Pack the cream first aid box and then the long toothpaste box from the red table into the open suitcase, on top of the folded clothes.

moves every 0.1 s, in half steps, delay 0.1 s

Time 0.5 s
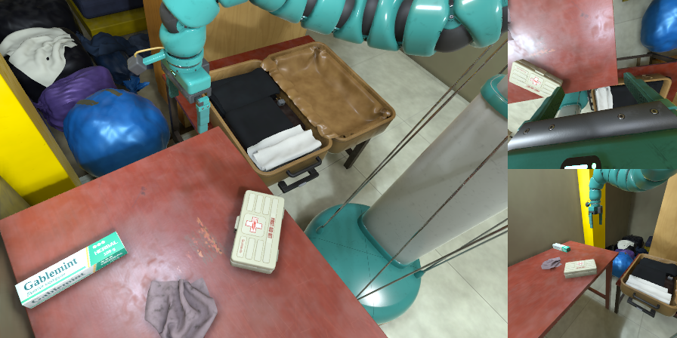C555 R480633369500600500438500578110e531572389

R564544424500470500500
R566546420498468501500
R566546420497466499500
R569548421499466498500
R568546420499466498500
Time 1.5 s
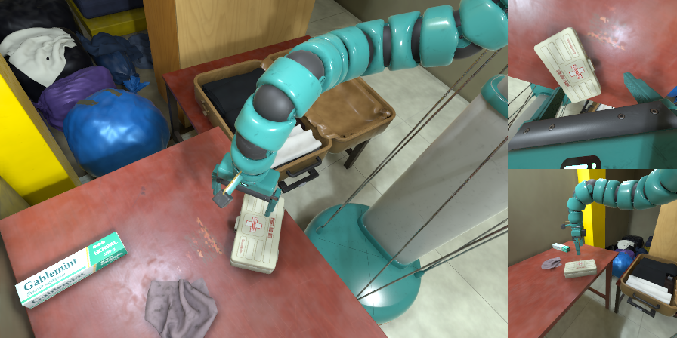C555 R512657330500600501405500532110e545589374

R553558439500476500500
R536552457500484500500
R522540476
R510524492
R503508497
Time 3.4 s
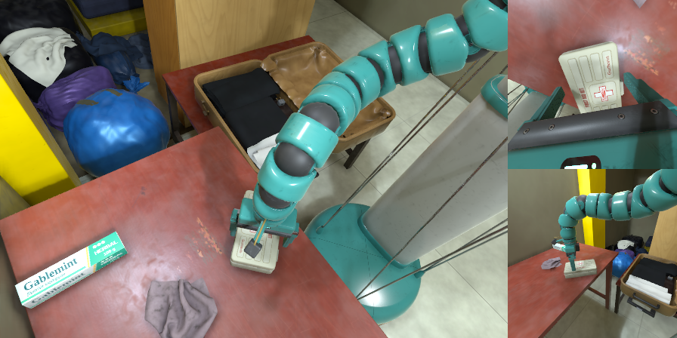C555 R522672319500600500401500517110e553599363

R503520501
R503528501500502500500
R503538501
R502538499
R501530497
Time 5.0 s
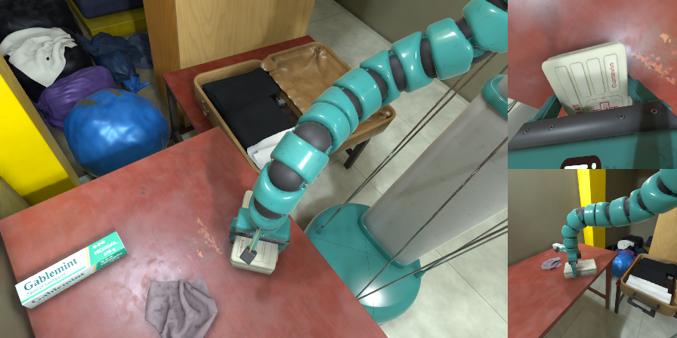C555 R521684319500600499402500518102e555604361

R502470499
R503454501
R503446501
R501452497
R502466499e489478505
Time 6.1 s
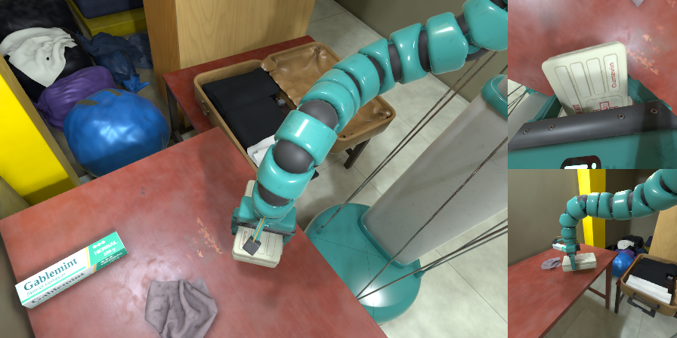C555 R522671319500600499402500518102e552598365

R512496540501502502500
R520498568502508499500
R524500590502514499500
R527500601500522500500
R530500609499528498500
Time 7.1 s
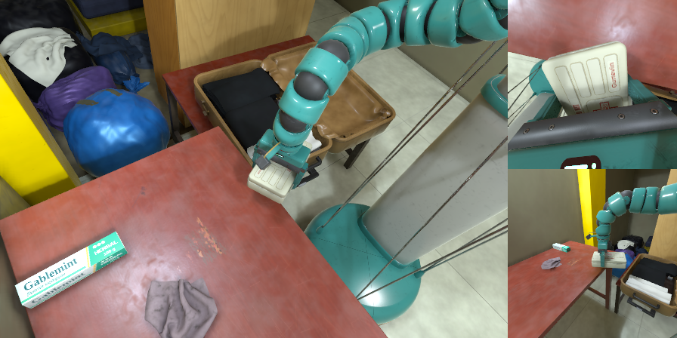C555 R533670364499600500413499549102e564596405

R529500601499526498500e563504569
R527498597500526500500e570512558
R526500600502528499500e573512550
R528500603502528499500e573516541
R529500607502528499500e577520533
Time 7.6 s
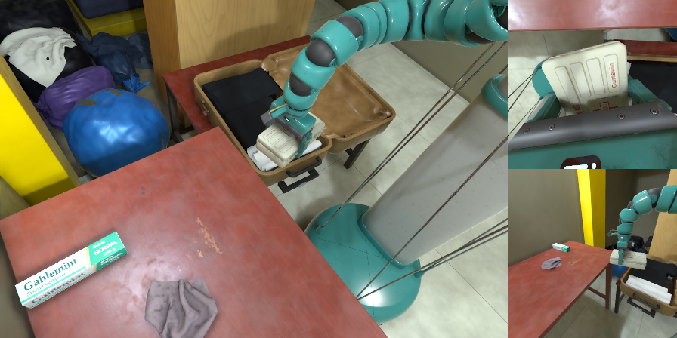C555 R540671394500600500430499572102e585597425

R528502610502528499500e568510534
R528504610500526500500e561506533
R529508605500520500500e554504530
R527510597e546508522
R522514578502504499500e531512513
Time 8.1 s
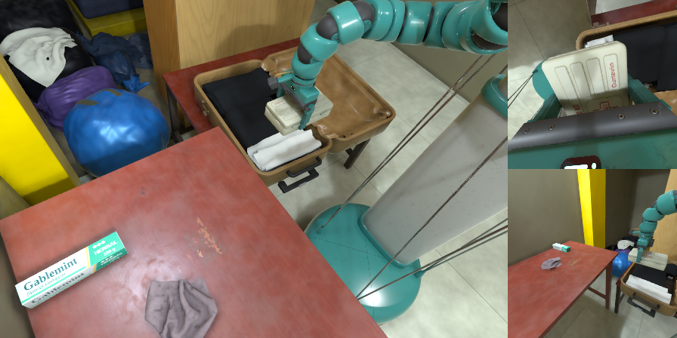C555 R547672420500600500445500584102e599599432

R513516553
R508514529
hold
hold
R501498497
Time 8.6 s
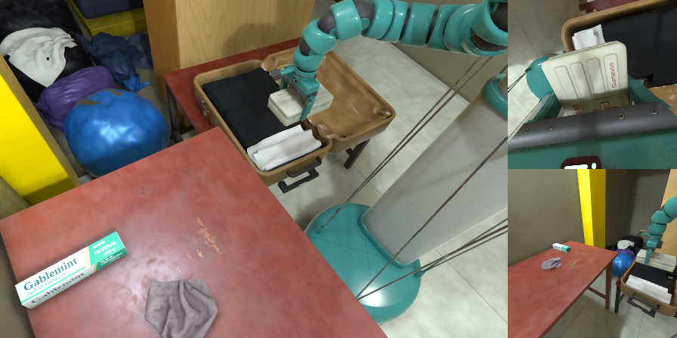C555 R550675430500600500446500584102e604601434

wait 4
R499498498
hold
hold
hold
R502500499
R502508499e500510500
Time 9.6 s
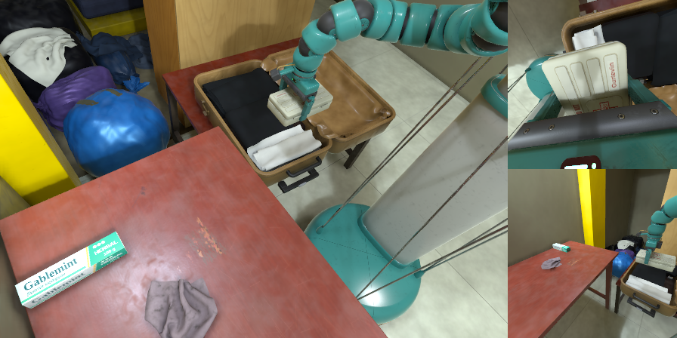C555 R549676430500600500446500584102e603601434

R502518499e500520500
R501528497e500532500
R501536497e500540500
R502546499e500546500
R500554500e497550499
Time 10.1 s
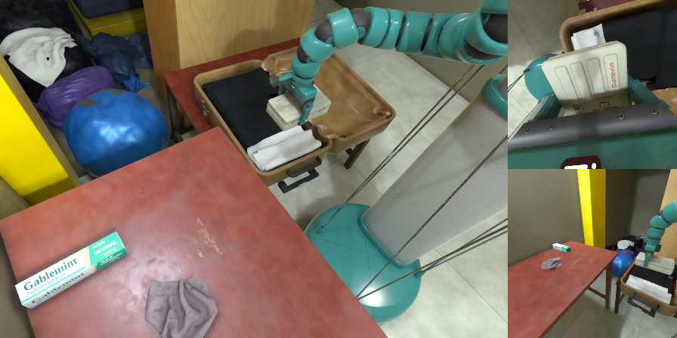C555 R549682429500600500446500584102e604607434

R500552500e497548499
R501544497e500544500
R501542497e500544500
R501544497e500544500
R500540500e498542501
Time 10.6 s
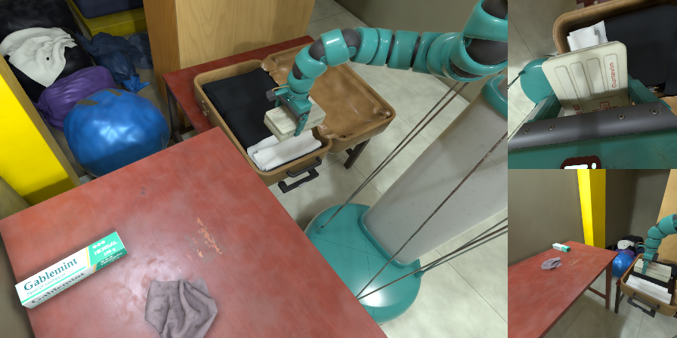C555 R549696429500600500446500584102e603620434

R502538499e500542500
R502538499e500542500
R501540497e498542501
R499542498e498542501
R500540500e498542501
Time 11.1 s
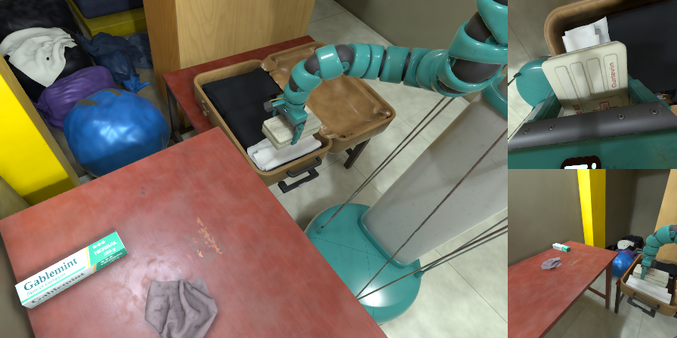C555 R549708429500600500446500584102e603633434

R502538499e500540500
R502538499e500540500
R502538499e500540500
R500536500e499538503
R499538498e499540503
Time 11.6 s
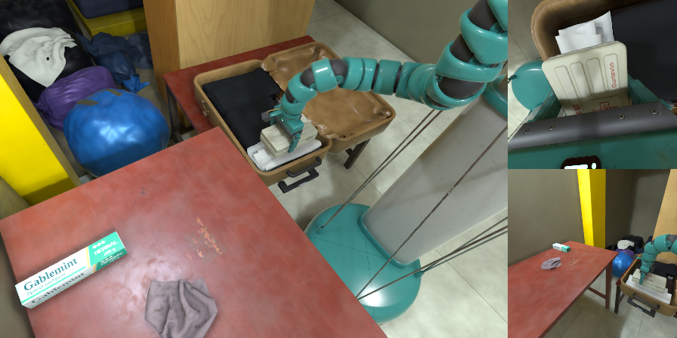C555 R549718430500600500446500584102e603642434

R501540497e500544500
R502540499e500544500
R502536499e501540502
R500526500e499534503
R500516500e499520503
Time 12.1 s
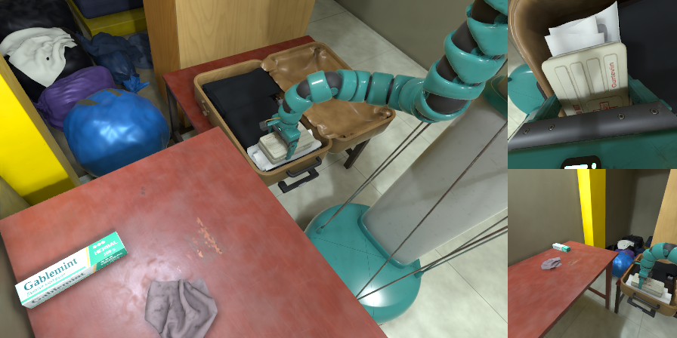C555 R549729429500600500446500584102e604653434

Re498508501
hold
hold
hold
hold
hold
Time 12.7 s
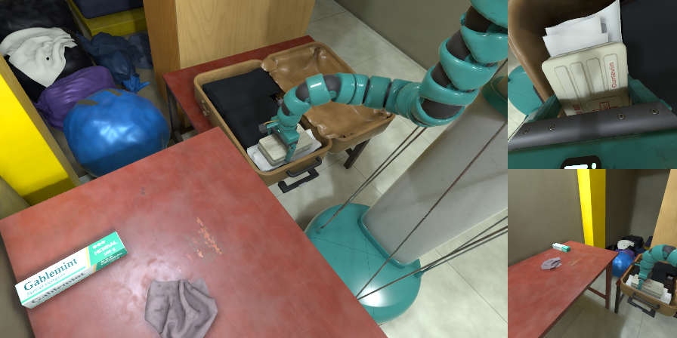C555 R549730429500600500446500584102e603656434

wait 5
R502502499501500502510
hold
R502500499500500500500
hold
hold
hold
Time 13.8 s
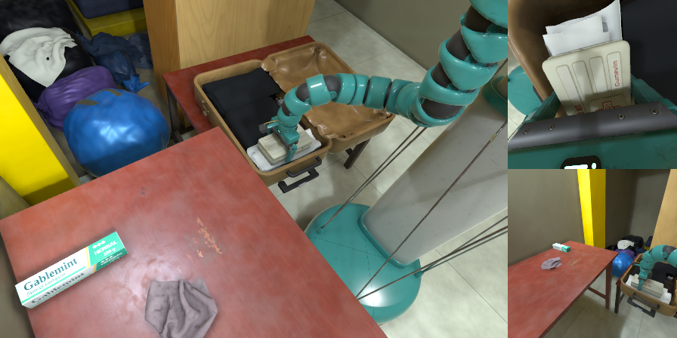C555 R549731429500600500446500584110e604656434

hold
R500482500
R500462500
R502448499
R499438498
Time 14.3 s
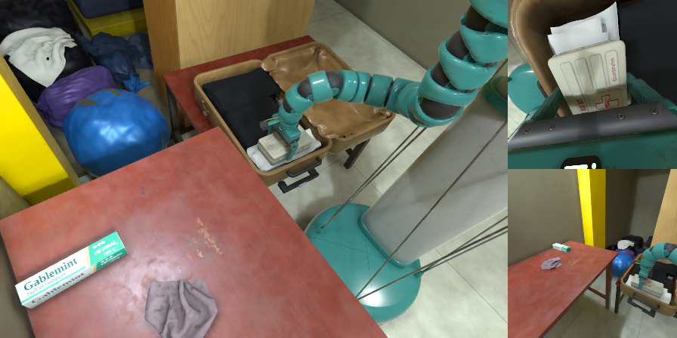C555 R550724430500600501446499584110e604653435

R492420492
R486408488e477454523
R471406471498500501500e460442530
R455414454497500503500e443444524
R443424437494498507500e434452514
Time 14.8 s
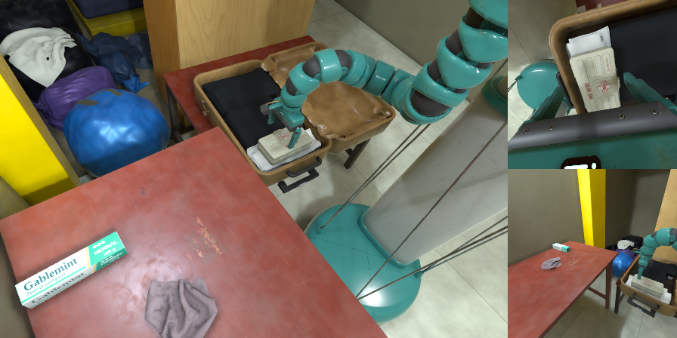C555 R544702424498600500446499584110e597641439

R437432431493498509500e431462505
R432436426490498513500e432462502
R430438425490498513500e431468496
R429442423490498513500e429478486
R428448422490496513500e431476481
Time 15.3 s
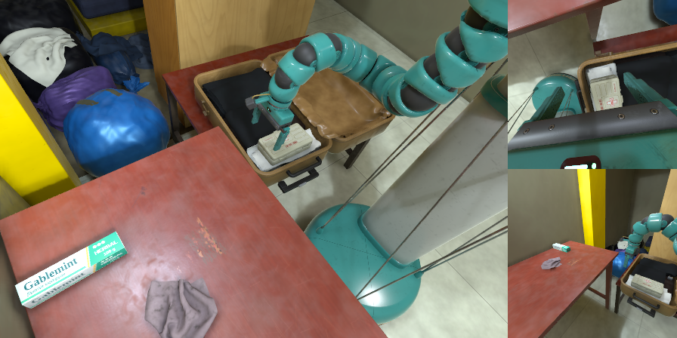C555 R528687407489599494445499583110e583633440

R426454420491498515500e432470476
R427460418491498515500e435480469
R424468417489498515500e436492460
R422472416489498515500
R422480416491498515500
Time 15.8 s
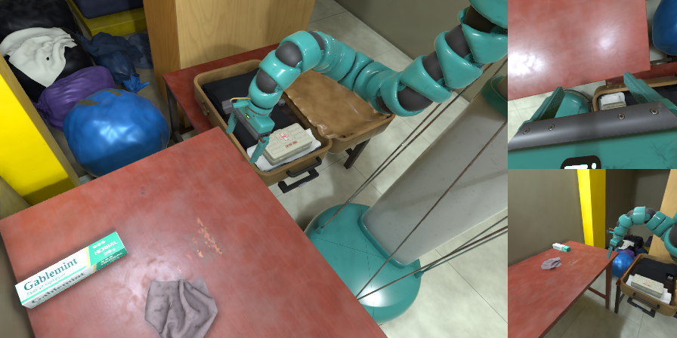C555 R508676386478596485443500582110e564628432

R422486416491498515500e444518439
R422490416492498516500e450518436
R422492416490498517500e455512439
R422492416489498515500
R422492416491498515500
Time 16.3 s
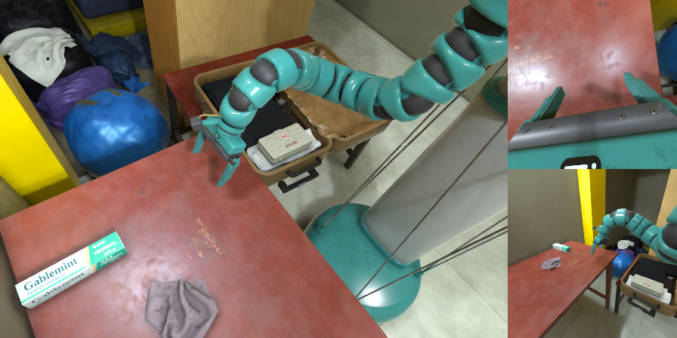C555 R487674363467591475441500581110e549631415

R422492416492500516500
R420490418492500516500
R422488418492498516500
R420490416491500515500
R423492419494500511500
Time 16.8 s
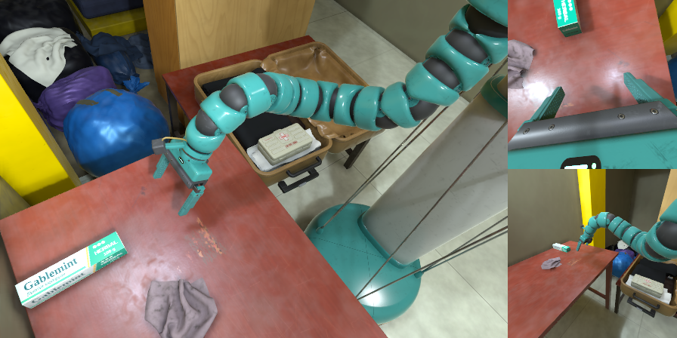C555 R464672338458584467440501580110e535633390

R423490419498500510500
R424490421
R427492424
R433494428
R440498434502502504500
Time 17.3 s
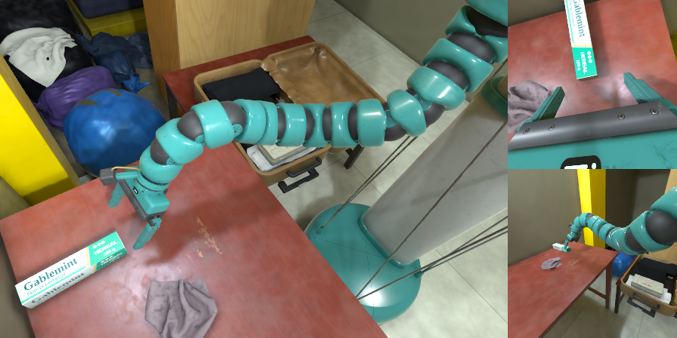C555 R445671319456582465439501579110e526628367

R456502451e470468424
R472506468
R484504487
hold
R502498504
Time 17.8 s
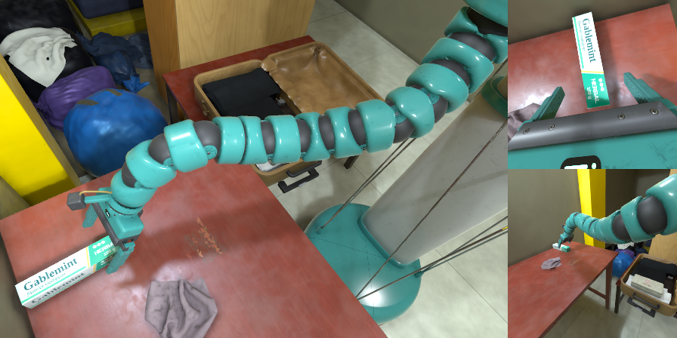C555 R436672309455582465439500580110e519620348

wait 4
R503496501
hold
hold
hold
R496508495500500500462
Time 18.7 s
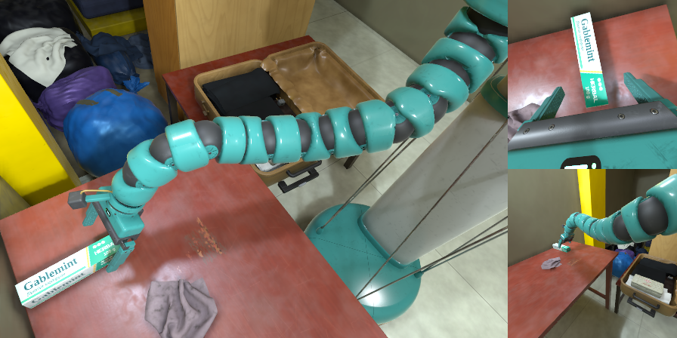C555 R436672310454582466440500580110e519620349

R490520491
R484532487500502500500
R479536485
R486534486
R492520490
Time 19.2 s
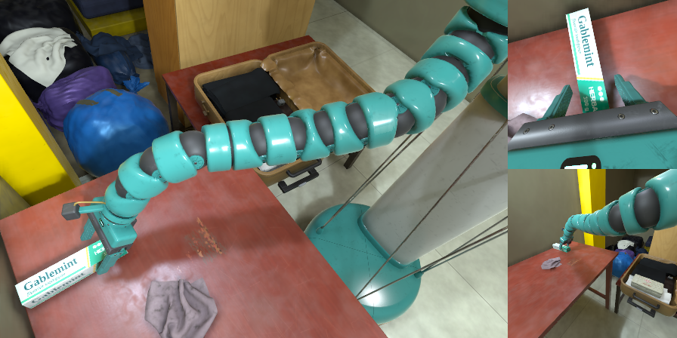C555 R432681306454582466440500580072e514615343

R497508497
hold
hold
R504498498
hold
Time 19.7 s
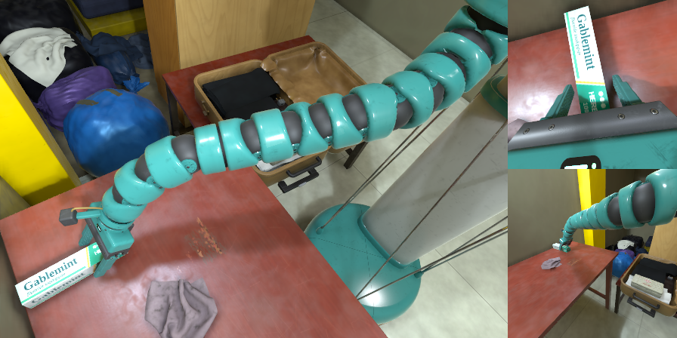C555 R431682305454582466440500580072e512613342

R504498500
hold
hold
R504498498500500500466
hold
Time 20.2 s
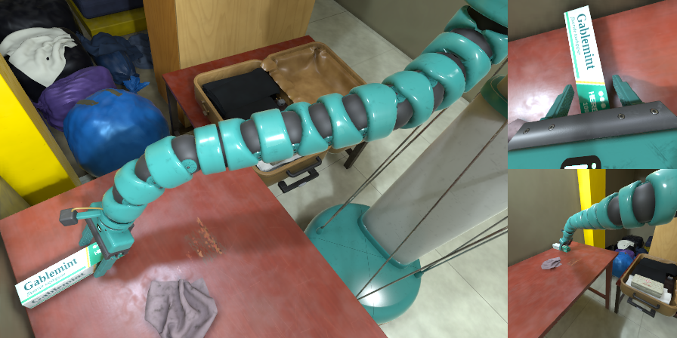C555 R431682305454582466440500580072e512613342

R503496501
hold
hold
hold
hold
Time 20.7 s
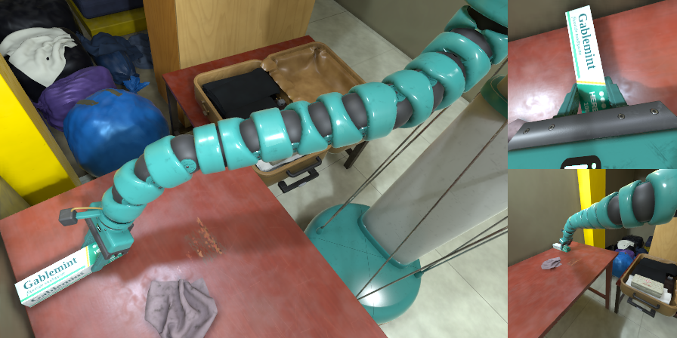C555 R431682306454582466440500580044e512612342

hold
R504490500
R504478498
R504462498e505486496
R503448501498498501500e505480502
R504448500
R503456501
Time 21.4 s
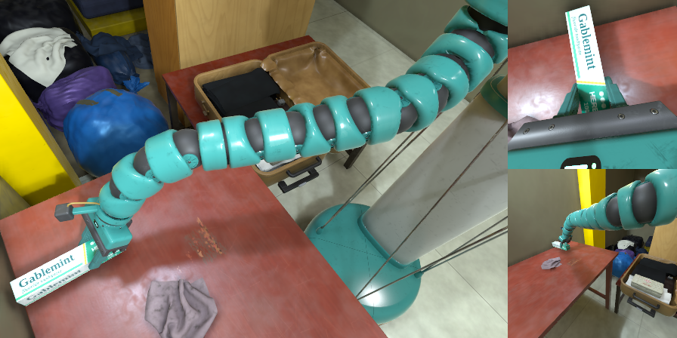C555 R431675305455582465440500580044e514610342

R504474498
hold
R502494499
hold
hold
R512496514
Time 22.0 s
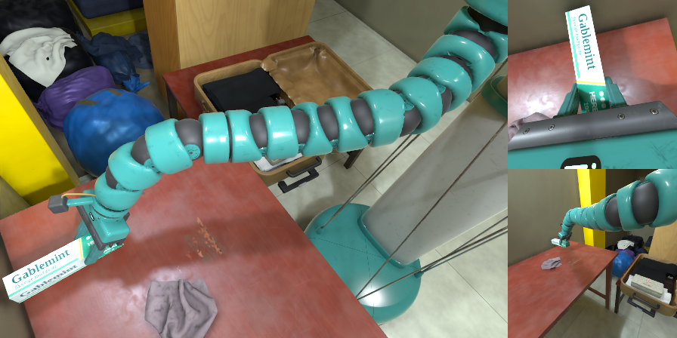C555 R431670306455582465439500580044e514609342

R525496533
R534496551e531546548
R542500560e534542562
R545498566500502500500
R548498569
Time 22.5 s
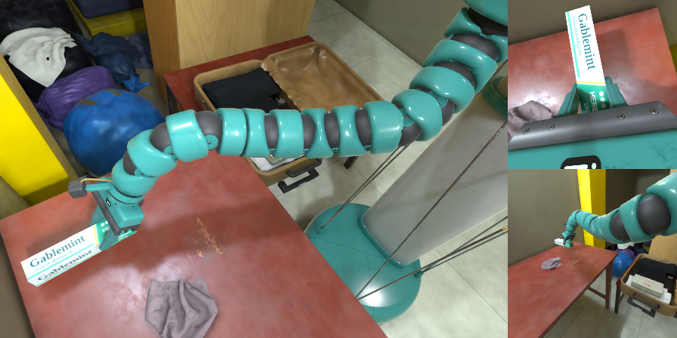C555 R437670315454582465440500580044e521618352

R550498572
R555498579
R560498586
R562498587
R559498584
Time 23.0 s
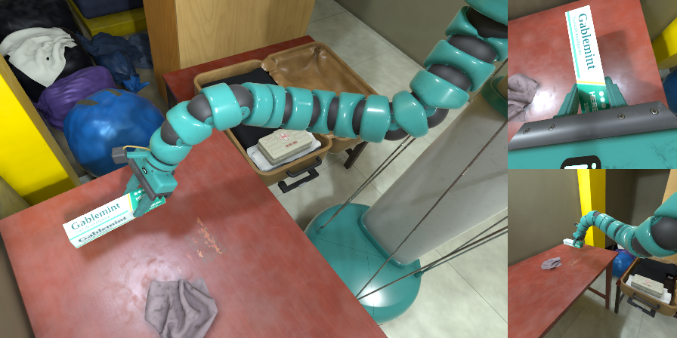C555 R452669337453582466441499581044e533626387

R557500585499502498500
R561500589
R565498594
R566496596497500499500
R563498595e558516593
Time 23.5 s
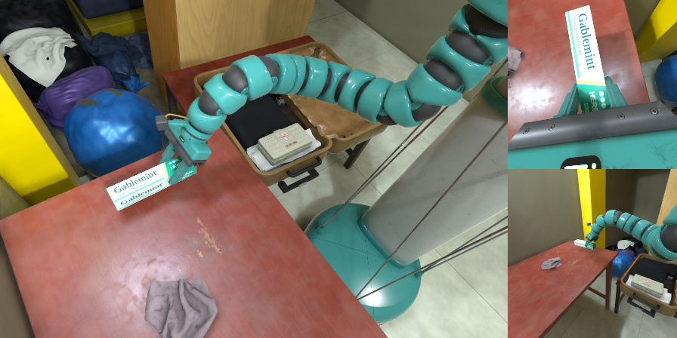C555 R466669358453582467442499581044e543626409

R559498590e556530576
R555496585e553536565
R557496585499502498500e560524562
R559496590e567518561
R561496594e570520558
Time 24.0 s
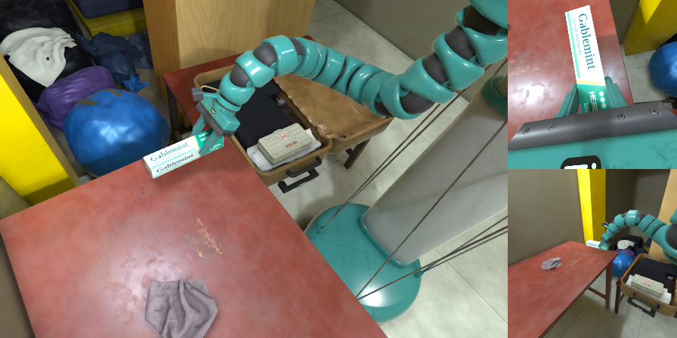C555 R483669383453582467443500582044e562632432

R561496594498500501500e572518554
R561496594
R564498597500502500500
R565498599
R567498598500502500500
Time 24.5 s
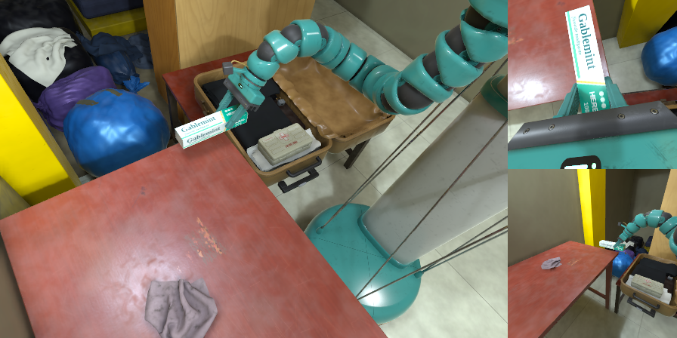C555 R500669408452582468443500582044e582634446

R566498596500502500500
R566498596e574498536
R564500597500502500500e570496534
R565504599e568500528
R564512597
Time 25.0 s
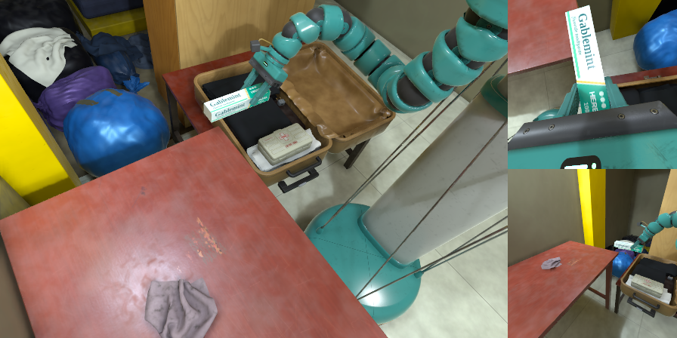C555 R515669431452582468444500583044e598634453

R563522595500502500500
R561536589
R558548586
R551566576503502501500
R544582564502504499500
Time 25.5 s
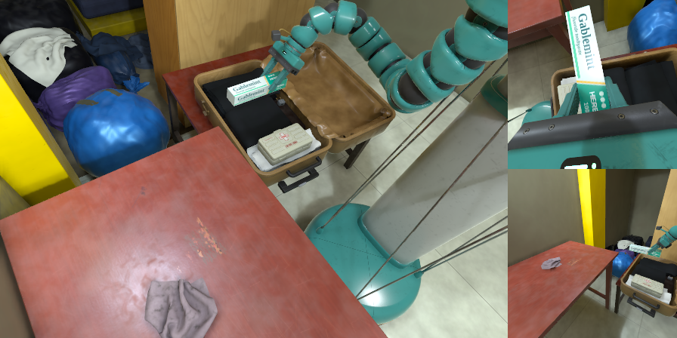C555 R532679457452581467445501583044e614640457

R533594549
R524604536
R516610522
R510610513
R507600506
